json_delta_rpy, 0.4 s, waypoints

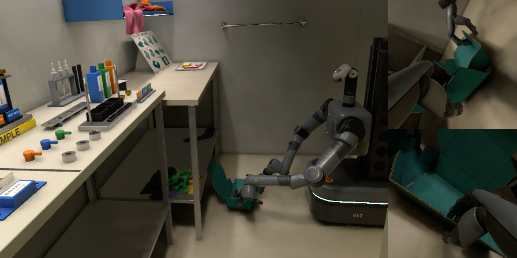R 534 -73 46, 2 2 -100, 100 -7 1, 27, tips 17 24 124, 25 67 125, 6 67 125, -14 68 121. L 649 139 94, 41 -23 -88, 3 97 -24, 30, tips 17 -23 123, 26 -69 124, 6 -68 124, -14 -68 121. Base. Camera 573 1885 1187, 17 -93 -33, -98 -16 -5

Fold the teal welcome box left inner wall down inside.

{"right": {"position": {"x": 0.5, "y": 0.0, "z": -1.2}, "rotation": {"roll": 0.1, "pitch": 0.3, "yaw": 0.5}, "grip": 0.13, "thumb": {"thumb_x": 0.0, "thumb_y": 6.3, "thumb_z": 0.0}, "index": {"index_x": -1.3, "index_y": -9.9, "index_z": 0.1}, "middle": {"middle_x": 0.0, "middle_y": -8.1, "middle_z": 0.0}, "ring": {"ring_x": 0.3, "ring_y": -8.1, "ring_z": 0.0}}, "left": {"position": {"x": -0.1, "y": 0.4, "z": 0.0}, "rotation": {"roll": 0.1, "pitch": 0.0, "yaw": 0.0}, "grip": 0.18, "thumb": {"thumb_x": 0.0, "thumb_y": -6.3, "thumb_z": 0.0}, "index": {"index_x": -0.2, "index_y": 6.4, "index_z": 0.0}, "middle": {"middle_x": 0.0, "middle_y": 7.8, "middle_z": 0.0}, "ring": {"ring_x": 0.3, "ring_y": 8.1, "ring_z": 0.0}}}
